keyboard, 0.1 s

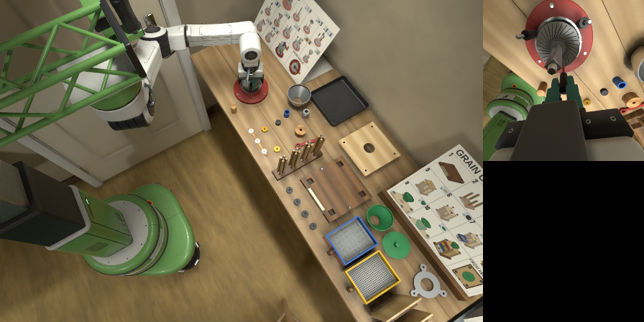R -6 1090 769, 0 100 0, 100 0 0, 15. Base. Camera 1203, -4 93 37, 100 4 0

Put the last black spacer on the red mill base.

> f10 x15
